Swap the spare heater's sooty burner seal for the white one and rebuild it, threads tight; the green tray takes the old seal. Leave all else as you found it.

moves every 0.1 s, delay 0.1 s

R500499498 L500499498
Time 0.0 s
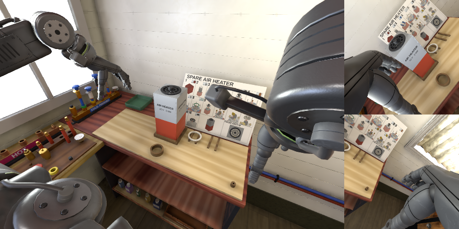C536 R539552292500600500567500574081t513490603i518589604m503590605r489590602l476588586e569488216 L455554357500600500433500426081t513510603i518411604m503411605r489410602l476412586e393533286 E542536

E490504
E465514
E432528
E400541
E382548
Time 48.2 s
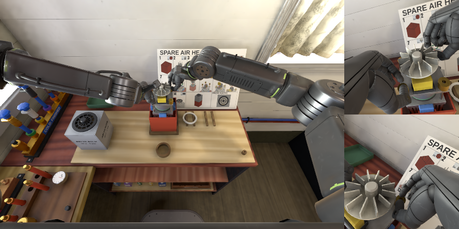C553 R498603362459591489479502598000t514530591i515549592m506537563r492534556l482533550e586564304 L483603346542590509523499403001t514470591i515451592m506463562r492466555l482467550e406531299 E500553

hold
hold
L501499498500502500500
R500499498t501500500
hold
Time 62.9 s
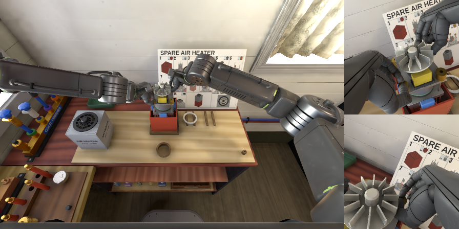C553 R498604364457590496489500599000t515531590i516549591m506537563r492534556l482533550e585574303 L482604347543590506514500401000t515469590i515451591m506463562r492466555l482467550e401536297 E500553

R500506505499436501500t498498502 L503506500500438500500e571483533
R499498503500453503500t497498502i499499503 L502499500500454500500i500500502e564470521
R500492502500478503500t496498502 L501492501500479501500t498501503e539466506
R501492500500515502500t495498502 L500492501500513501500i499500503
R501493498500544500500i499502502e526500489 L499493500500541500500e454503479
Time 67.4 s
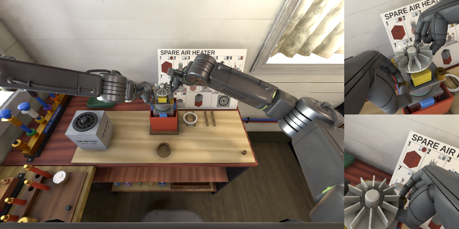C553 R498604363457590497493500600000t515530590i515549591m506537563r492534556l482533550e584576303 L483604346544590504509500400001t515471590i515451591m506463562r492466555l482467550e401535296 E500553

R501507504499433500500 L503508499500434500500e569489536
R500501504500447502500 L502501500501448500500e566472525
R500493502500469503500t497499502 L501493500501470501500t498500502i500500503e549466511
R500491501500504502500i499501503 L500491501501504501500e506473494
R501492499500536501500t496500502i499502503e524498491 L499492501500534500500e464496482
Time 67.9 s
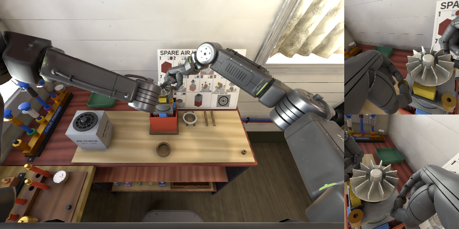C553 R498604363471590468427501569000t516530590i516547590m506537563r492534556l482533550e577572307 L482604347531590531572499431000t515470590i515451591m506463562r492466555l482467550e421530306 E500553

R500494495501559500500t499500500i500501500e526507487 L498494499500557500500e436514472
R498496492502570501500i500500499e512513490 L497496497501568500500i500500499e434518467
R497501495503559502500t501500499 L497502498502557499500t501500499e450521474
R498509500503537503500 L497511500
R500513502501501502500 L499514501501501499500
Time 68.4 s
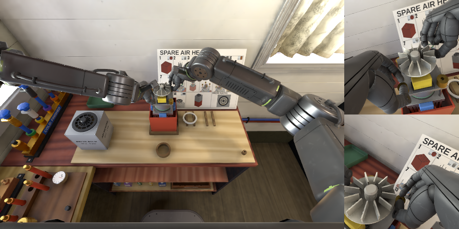C553 R498603362459591493486501599000t514530591i515549592m506537563r492534556l482533550e584575303 L483602346543590506516499401001t514470591i516451592m506463562r492466555l482467550e403532297 E500553

R502511502499467500500 L501510500501468500500
R502509502498443499500t500500501 L502508498500445500500t499500501e539512529
R501508504499432500500 L503508499499433500500e565498537
R500503504500440502500 L503503499500441500500t498500502i499500502e571474530
R500495503500460503500t497499502i499499503 L502495500500461501500e557465516
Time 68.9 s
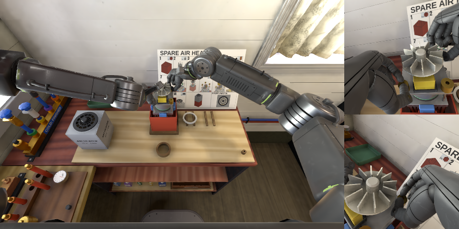C552 R498605364465591478451502587000t517531589i516549589m506537563r492534556l482533550e582574305 L482605347539590521549499413000t516470589i516451590m506463562r492466555l482467550e409537303 E500553

R500491501500492503500i499500504 L501491501501492501500e522466499
R501491499500527501500t496499502 L499492501501525500500t498500502i499499502e478488486
R500494496501553500500e526504488 L499493499501551500500t499500501e442511475
R499495493501568500500t500499500i500501500e516511489 L497495497500566500500t501500500i500500499e432518468
R497499494502564502500t501500499i500500499 L497500497501562499500t501500499e443522471
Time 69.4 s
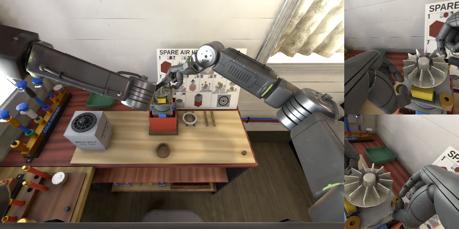C553 R499603362466591476446502584000t513530591i515549593m506537563r492534556l482533550e582571303 L482603346537590523555499417001t513470591i515451593m506463562r492466555l482467550e414528301 E500553

R498506499503544503500 L497508500502542499500
R500512502502513502500i500500499 L499514501502512499500
R501512502500476501500 L501512500501477500500
R502510502499449500500 L502509499500451500500e533514526
R501508503498434500500 L502508499499436500500e554504534
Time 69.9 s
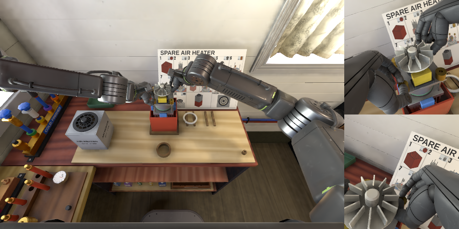C553 R498604363457590496490500599000t515530590i515549591m506537563r492534556l482533550e584576303 L483604347543590505513500401000t515470589i515451590m506463562r492466555l482467550e402536297 E500553

R500505504499436501500 L503505499500437500500t499500502i500500502e572482533
R500497503500454502500t498499502 L502498500501455500500e562469520
R500491502500481503500i499500503 L501492501501481501500t499500503e535465505
R501491500501517501500t497500502i499501503 L500492501501516500500t499500503i499500503e490479489
R500493498501546500500e526502489 L499493500500544500500e450505478
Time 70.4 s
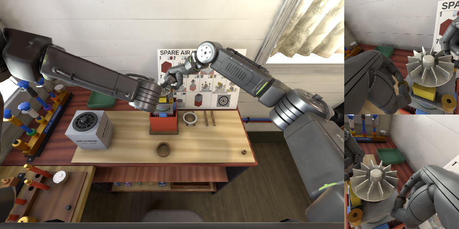C553 R498604363471590468427501569000t516530590i515548591m506537563r492534556l482533550e577573306 L482604347531590531572499431000t514470590i516451591m506463562r492466555l482467550e421529306 E500553

R499495493501565500500e521510488 L498495497500562500500t500499500i499500500e433517470
R497497493502568502500t500500499i500500499 L497497497501565500500t500500499i500500499e437521469
R498503497502551503500t501500499 L497505499502549499500
R500511501502524503500 L498512501502523499500i500500499
R501513502500486501500 L500513500501487499500
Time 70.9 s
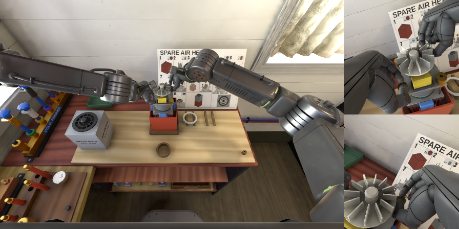C553 R498603363458591496491501600000t514530591i515549592m506537563r492534556l482533550e584575303 L483603346543590504512499401000t514470591i515451592m506463562r492466555l482467550e403532296 E500553

R502510501499456500500 L502509499500458500500e523517521
R501509503499437499500 L502508499500439500500e549511533
R500507504499432500500 L503507499500433500500e571489536
R500500504500447502500 L502500500500448500500i500500502e567472525
R500492502500471503500t497499502i500500503 L501493500501471500500t499500502e545464509
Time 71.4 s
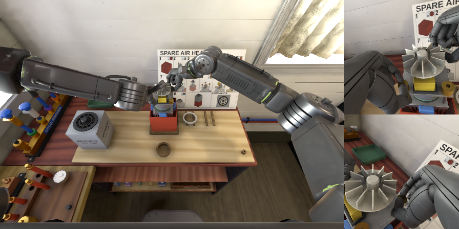C552 R498605364466591476445502584000t517531589i516549589m506537563r492534556l482533550e581573306 L482604347537590524555499417000t515470589i516451590m506463562r492466555l482467550e412536305 E500553

R500491501500507502500t496499502i499500504 L500491501501506500500e504473493
R500492498501539501500t496499502i499501503e525500490 L499492501500536500500t499500502i499499502e461498481
R500494494501561500500t499500501e524509487 L498494498500558500500t500500501i499500500e435516471
R498495492502570501500t501500500i500500499 L497497497501568500500t500499500e434520468
R498501496502557503500 L497503498502555499500i500500499e451522475
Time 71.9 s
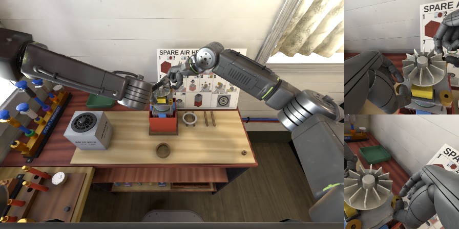C553 R498603362464591478453502588001t513529592i515549593m506537563r492534556l482533550e582572303 L482602346538590520549498413001t514470591i515451593m506463562r492466555l482467550e411528300 E500553

R499509500503534503500t501500499 L497511500t500500499
R500514502501497502500i500500499 L500514500501497499500
R501511502499464500500 L502510500501465500500
R501509503498441499500 L502508499500443500500e539517530
R501508504499431500500 L503508499499433500500e566496537
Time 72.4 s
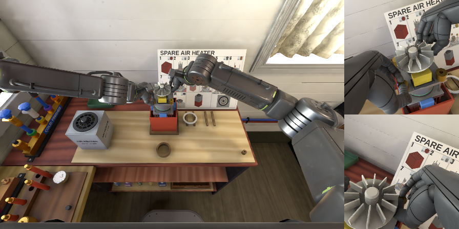C553 R498604363458590493484500599000t516530589i515549590m506537563r492534556l482533550e584576303 L482604347543590507518500402000t515470589i515451590m506463562r492466555l482467550e402537298 E500553

R500502504500441502500 L502503499500443500500t499500502e568475529
R500494503500462503500t497499502i499500503 L501495500500463501500i499500502
R500491501500496502500i499501504 L500491501501496501500t499500503i499500503e514478499
R500491499501530501500t496500502 L499492501501528500500e475488484
R500493496501555500500e528502488 L499493499501552500500e447502474
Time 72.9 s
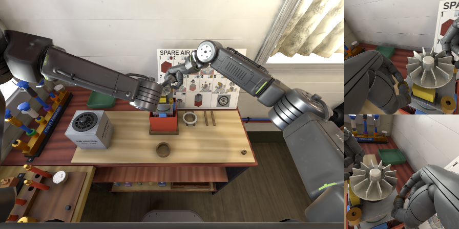C553 R498604363471590468427501569000t515530590i515548592m506537563r492534556l482533550e577572306 L482603347530590531572499431000t514470590i515451592m506463562r492466555l482467550e420530305 E500553

R499495492501567501500t500501500 L498495497500565500500t500500499i500500499e438511468
R498495494502562502500t501500499i500500499 L497497497501560500500e447516471
R498496499503543503500 L497498500502541499500
hold
R501499501t501500500
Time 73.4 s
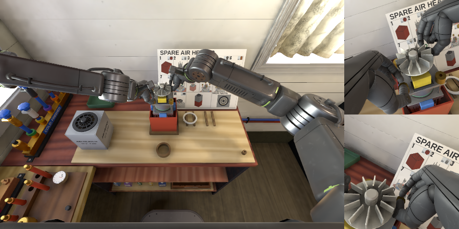C553 R498602363458591497494500600000t514530591i515549592m506537563r492534556l482533550e584574303 L483602346543590503509499400001t514470591i515451592m506463562r492466555l482467550e402533296 E500553

hold
hold
hold
Rt501500500
hold
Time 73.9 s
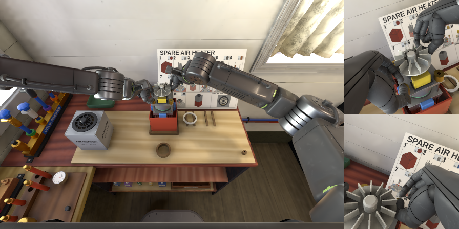C553 R498602363456590501501499600000t514530590i515549592m506537563r492534556l482533550e583575302 L482602346544590501502500400001t514470591i515451592m506463562r492466555l482467550e399533294 E500553

R500503499 L500503499
R500511499499500500500 L500510499
R500515500499490500500 L501515499499490500500
R500513500498468500500 L501512498499469500500
R500509501498447500500 L501509498499449500500e534514527
R500509503499435500500 L502508498500437500500e556503535
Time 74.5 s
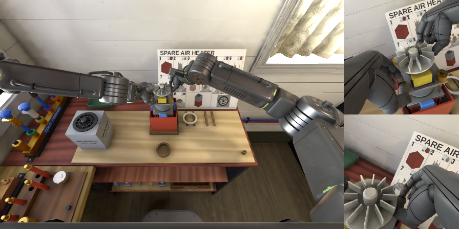C553 R498604364458590492483501599000t516531589i515549590m506537563r492534556l482533550e584575303 L482604347543590508519500402000t515469589i515451591m506463562r492466555l482467550e401536297 E500553

R500506503500435502500t499498502i500499502 L503506498500437500500e574481534
R499498502501453503500t498498502i500499503 L502499499500455501500t499500502e564467521
R499491501501478503500t497498502 L501492500500479501500t499501503i500500503e540465506
R501491500501514501500t496498502i499501503 L500491501500513501500e496478491
R501493497500542500500i499502502e526499490 L499492500500540500500e457500480
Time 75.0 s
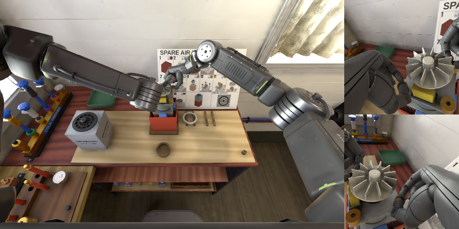C553 R498603363470590467427501568000t515530591i516548592m506537563r492534556l482533550e577572306 L482603347530590531573499431000t514470591i515451592m506463562r492466555l482467550e421529305 E500553

R500495494500562499500t499500500i499501500e524507488 L498495498501559500500t500500499i500500499e437512472
R498497493501569500500t501501499i500500499 L497498497501566499500e438519469
R498502497502555502500 L497505499502553499500e454523477
R499510500503531503500 L498512500502529499500e474525489
R501513502501493502500 L499513500501494499500e497524504
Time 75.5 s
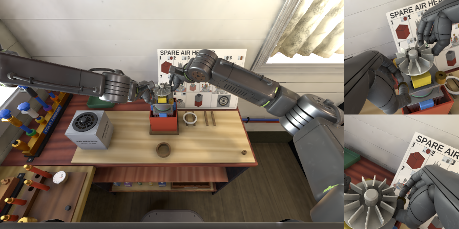C553 R498603363457590496494501600000t514530590i515549592m506537563r492534556l482533550e584574303 L483603346543590503509499400001t514470590i515451592m506463562r492466555l482467550e403532297 E500553

R502510501499461500500 L501509499500463500500e521519519
R502509502499440499500 L502508498500442500500e544509531
R501508504499431500500 L503508499500433500500t499500502e570492537
R500501504500443502500t498499502 L503502499500445500500i499500502e569473527
R500493502t497499502i500500503 L502494500501466501500i499500503e552466513
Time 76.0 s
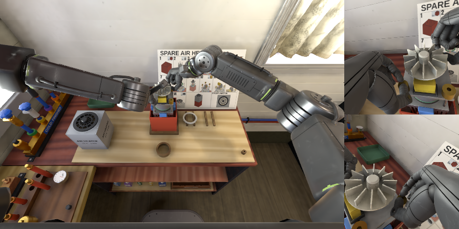C552 R498605364468591473441503580000t517530589i516549589m506537563r492534556l482533550e582573306 L482605348536590526560499420000t516470589i516451590m506463562r492466555l482467550e411536304 E500553

R501491501501500503500t496499502i499501504 L500491501501500501500t498500503e512473496
R501492499500533501500t496499502e524499491 L500492501500531500500e469493484
R501494495500557500500e526507487 L499494499500555500500t500500501e438513473
R499495492501570500500t501500500i500500499e514513490 L497496497500567499500t501500499i500500499e433518468
R498500495502561502500e501515495 L496501498502559499500e448521473
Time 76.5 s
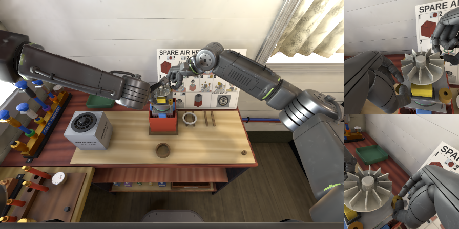C553 R498603362463590479458503590001t513529592i515549593m506537563r492534556l482533550e582572303 L483602346539590517544498410000t514470592i515451593m506463562r492466555l482467550e413528301 E500553

R498508499503540503500t501501499 L497510500502538499500e469522485
R500513502501505502500 L499513500502504499500e491523500
R501511502500470501500 L501511500501471500500e513520515
R501509503499445500500 L502509498500447500500e537512528
R501509504499432500500 L503508499499434500500e561499536
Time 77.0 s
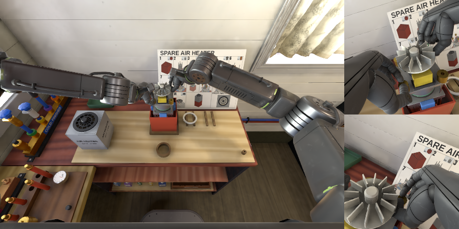C552 R498604364458590490479501598000t516531590i515549590m506537563r492534556l482533550e584575303 L482604347542590510522500403000t516470589i515451590m506463562r492466555l482467550e401536298 E500553

R500504504500438502500t498499501 L503504499500439500500t498500502e571477531
R500496503500458503500t497499502 L502496500500459500500e559467517
R500491502501488503500i499500503 L501492501501489501500i500500503e527467501
R501491501501524501500t496499502i499501503 L500492501500522500500e482484487
R500493497500551500500e526504488 L499493500500548500500i500500501e445509476
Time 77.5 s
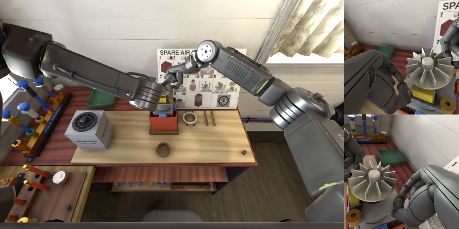C553 R498603363470590468429501570000t515530591i515549592m506537563r492534556l482533550e577572306 L482603347531590531571499430000t514470591i515451592m506463562r492466555l482467550e421528305 E500553

R499495493500567500500t500500499i500500499e518511489 L497495497501564500500i500500499e432517469
R497498493501565501500t501500499 L497499497502563499500t501500500e442521471
R498505498503546502500 L497507499502545499500t501500499e462522481
R500512501502516502500t501500500 L499513500502516499500e484524495
R501513502500480501500 L501512500501481500500e505521510
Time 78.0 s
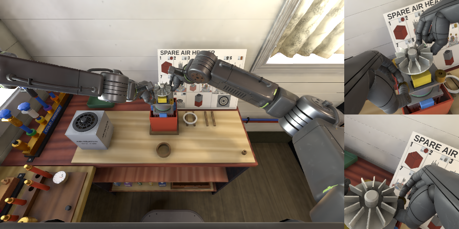C553 R498604363457590497496501600000t514530590i515549592m506537563r492534556l482533550e584575303 L483604346543590502507499400000t515470591i515451592m506463562r492466555l482467550e402533296 E500553

R502509502499452500500 L502509499500453500500e529512524
R501508504499437500500 L502508499499438500500e553506534
R500506504500435501500 L503506499500436499500t498500502i499500502e571485534
R500499503500451503500t497499502i499500503 L502499499500452500500e564471522
R499492502500475503500i499500504 L501492500501476501500e542465507
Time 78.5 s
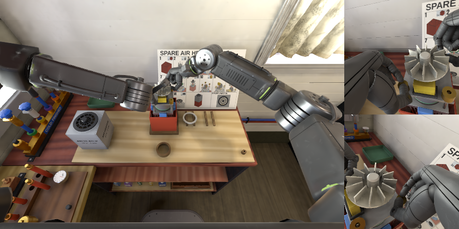C552 R498605364468590471437502577000t517530589i516548589m506537563r492534556l482533550e581573306 L482604348534590527564499423000t515470589i516451590m506463562r492466555l482467550e413535305 E500553

R500491501500511502500t495499502 L500492501500510501500t498500503i499500503e500475492
R500493498501541500500i499502503e525501489 L499493501500539500500e457501480
R500495494501562499500t499500500e524509487 L498495498500560500500t501500500i500501500e434516471
R498496493501569501500t501500499i500500499 L497497497501567499500i500500499e435520468
R498502496502555502500 L497503498502553499500e453523476
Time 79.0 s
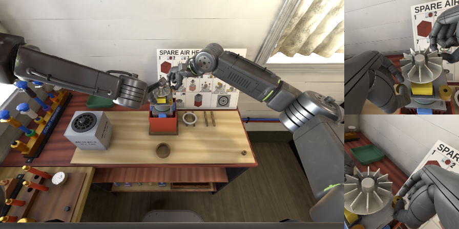C553 R498603363462591482463503593002t513530591i514551595m506537563r492534556l482533550e583572303 L483602346540590515538498408000t514470592i515451593m506463562r492466555l482467550e411529300 E500553

R499509499502531503500i501497497 L498511500502529499500i500500499
R501512501501494501500t501500500 L500513500502493499500
R501510501500461500500 L501510499501463500500e521517519
R501509503499441500500 L502509499500442500500e544508531
R501508504499432501500 L503508499499434500500e567491536
